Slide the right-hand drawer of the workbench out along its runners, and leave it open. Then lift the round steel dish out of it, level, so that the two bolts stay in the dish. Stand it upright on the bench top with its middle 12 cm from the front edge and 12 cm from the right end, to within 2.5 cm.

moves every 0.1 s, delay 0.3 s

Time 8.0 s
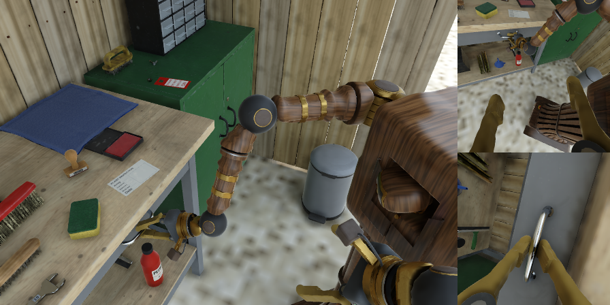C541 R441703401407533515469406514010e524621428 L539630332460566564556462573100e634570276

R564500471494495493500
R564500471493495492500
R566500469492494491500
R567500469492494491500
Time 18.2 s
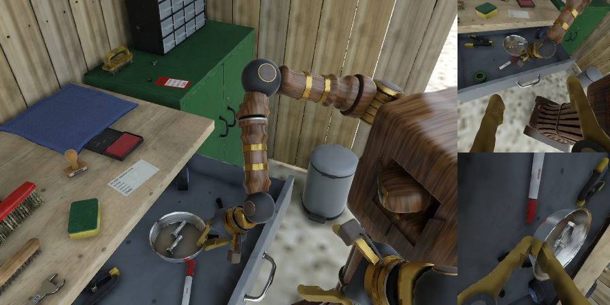C541 R485698387438578510423438513004e525604439 L540630332460565564557462573100e634570276

R506452506501503501500
R507443508501503501500
R506437513501504501500
R504436519500505501500
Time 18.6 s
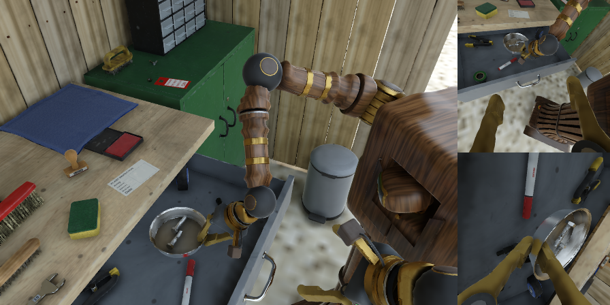C541 R485692388439578511423438514004e526600441 L539630332460565564557462573100e634570276

R498444531500507501500
R493455544500509501500
R487471555501510501500e506499539
R484484562501511501500e503508538
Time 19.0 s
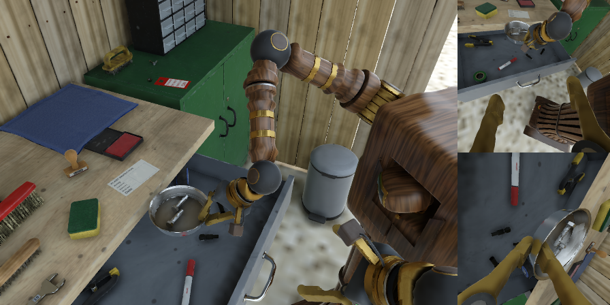C541 R486673391439578513424438517004e531588448 L540630332460565564557462573100e634570276

R481493564501511501500e502513537
R480496565501511501500e503513535
R481498566500511502500e504514532
R481498566500511501500
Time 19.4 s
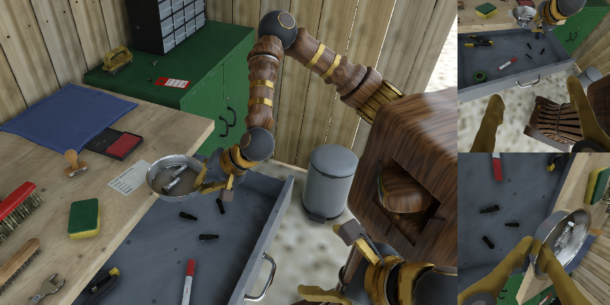C541 R483662407441578519426438525004e535584463 L540630332460565564557462573100e634570276

R481498566501511501500
R481498565501511501500
R481498565501511501500
R481498566501511501500
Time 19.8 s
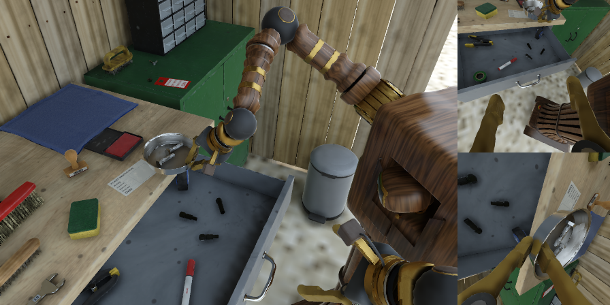C541 R476662428444578526429438534004e539587477 L540630332460565564557462573100e634570276

R481497566501511501500
R482499565501511501500
R484505557501509502500
R488514547501508502500
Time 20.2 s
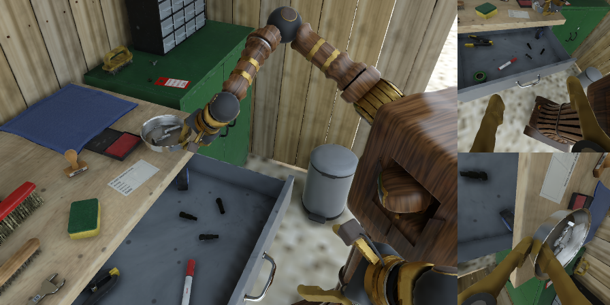C541 R469662448447579533434438542004e544591489 L540630332460565564557462573100e634570276

R493520530
R498522516
R501519506
R503514502
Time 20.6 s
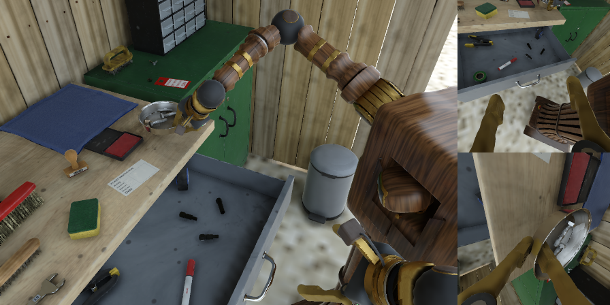C541 R462664467451578538439438549004e547596496 L540630333460565564557462573100e634570276

R503507501
hold
hold
hold
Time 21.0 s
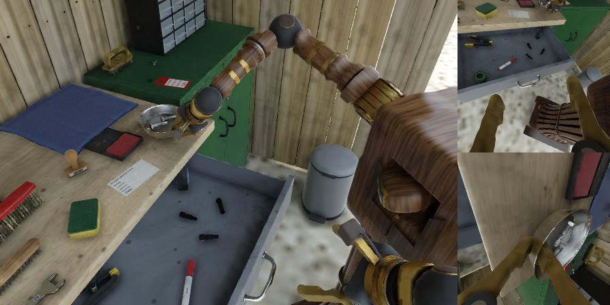C541 R461671471452578540440437550004e545599496 L539630332460565564557462573100e634570276

R502500501500500499516
hold
hold
hold
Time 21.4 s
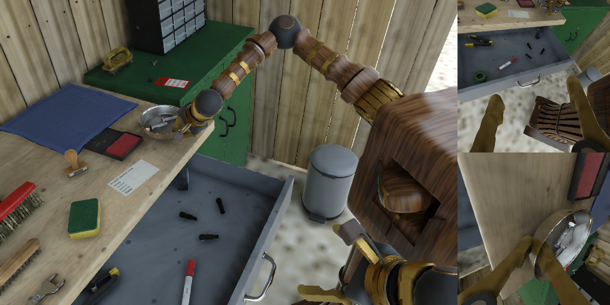C541 R461672471451578540441437550004e545599496 L540630332460565564557462573100e634570276

R503498502500500500503
R504494501
R507487499500500500510
R511475494
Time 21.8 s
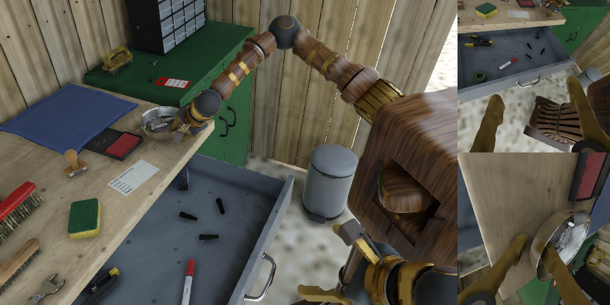C541 R461673471452578540440438550022e545599495 L540630332460565564557462573100e634570276

R516464490500500500521e498489491
R522453485e501484491
R527448481501501500529e502481490
R529449480e501478487
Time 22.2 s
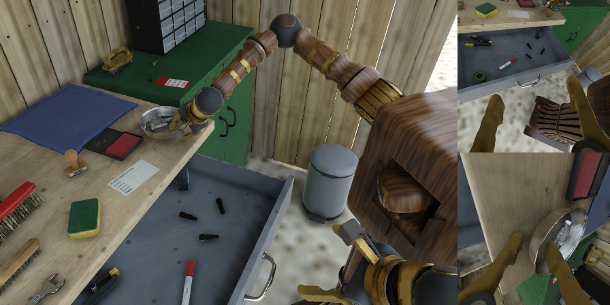C541 R462670470452578539440438550035e546598496 L540630332460565564557462573100e634570276

R528454480501501500514
R523464485
R517475490500500499500
R511486495
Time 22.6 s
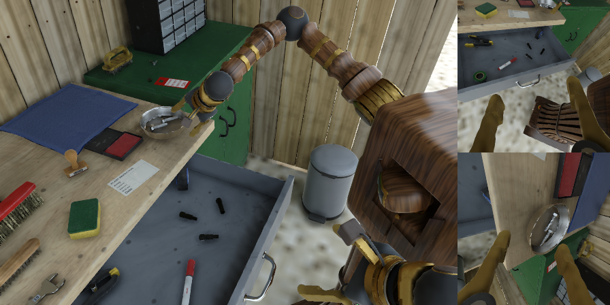C541 R469654464451578540440437550074e550593498 L540630332460565564557462573100e634570276

hold
R503497500
R502498501
hold
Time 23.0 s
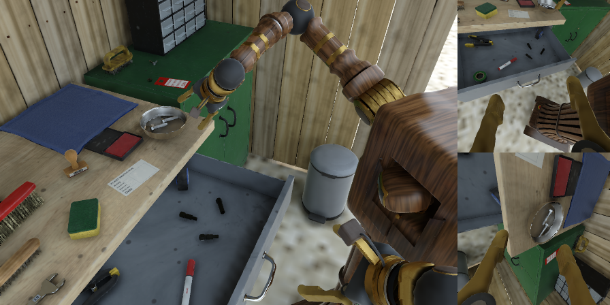C541 R475645459452578540440437550080e553589497 L540630332460565564557462573100e634570276

hold
hold
hold
R502500502
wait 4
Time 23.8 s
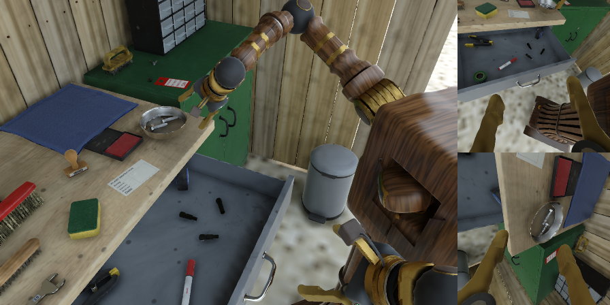C541 R475644459452578540440438550080e553588497 L540630332460565564557462573100e634570276

hold
hold
hold
hold
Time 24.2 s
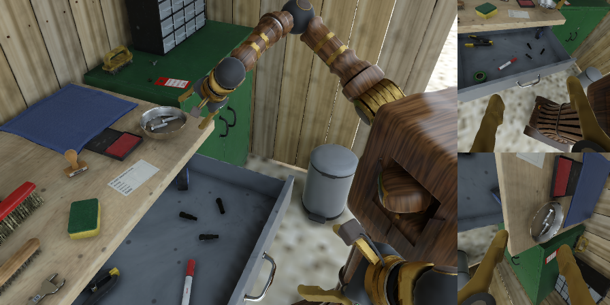C541 R475644459452578540440438550080e553589497 L540630332460565564557462573100e634570276

hold
hold
hold
hold
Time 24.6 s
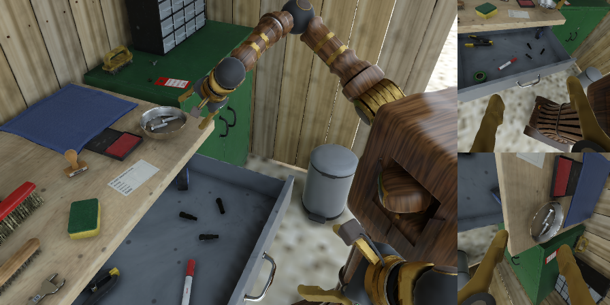C541 R475644459452578540440438550080e553589497 L540630332460565564557462573100e634570276

done
